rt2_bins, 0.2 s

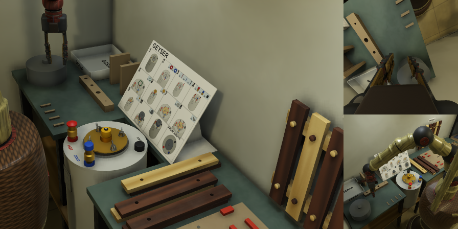R 366 505 153, 0 -2 -100, -95 30 -1, 44. Base. Camera 5 -1181 986, 40 75 -54, 90 -43 7

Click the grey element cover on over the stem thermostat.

0 123 165 127 127 129 136 170 128 128 128
